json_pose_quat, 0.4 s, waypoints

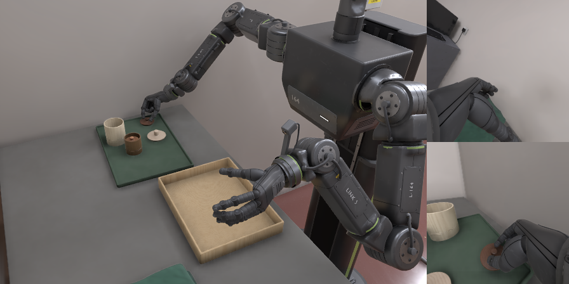R 412 -537 31, 53 29 -80, 53 -85 4, 11, tips 12 23 105, 13 55 106, 5 37 62, -8 34 55, -18 32 50. L 512 198 299, 80 -57 -19, -58 -82 5, 81, tips 13 10 103, 18 -89 104, 3 -89 105, -11 -90 102, -24 -88 86. Base. Camera 770 633 758, -40 -72 -57, -88 48 1
{"right": {"position": [0.412, -0.537, 0.031], "rotation": [0.069, -0.909, -0.268, -0.312], "gripper": 0.011, "thumb": [0.012, 0.023, 0.105], "index": [0.013, 0.055, 0.106], "middle": [0.005, 0.037, 0.062], "ring": [-0.008, 0.034, 0.055], "little": [-0.018, 0.032, 0.050]}, "left": {"position": [0.512, 0.198, 0.299], "rotation": [0.210, 0.739, -0.218, 0.601], "gripper": 0.081, "thumb": [0.013, 0.010, 0.103], "index": [0.018, -0.089, 0.104], "middle": [0.003, -0.089, 0.105], "ring": [-0.011, -0.090, 0.102], "little": [-0.024, -0.088, 0.086]}, "base": [0.000, 0.000, 0.000]}

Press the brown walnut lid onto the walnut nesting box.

{"right": {"position": [0.413, -0.537, 0.029], "gripper": 0.007, "thumb": [0.013, 0.026, 0.104], "index": [0.013, 0.051, 0.106], "middle": [0.005, 0.036, 0.062], "little": [-0.017, 0.033, 0.049]}, "left": {"rotation": [0.211, 0.739, -0.217, 0.601]}}
